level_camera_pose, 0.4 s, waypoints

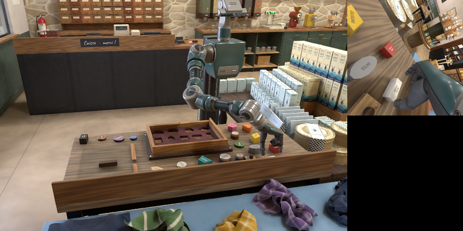R 441 634 1056, 10 94 -33, 96 0 29, 49, tips 15 3 125, 15 91 126, 6 44 74, -10 40 66, -21 39 59. Base. Camera 699, 0 40 92, 100 -1 0
R610659514510594467596500529049t500500500i500500500m500500500r500500500l500500500 B500500500

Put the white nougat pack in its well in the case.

R609666513512591461596500529023t500513500i500486500r500501500l501500500
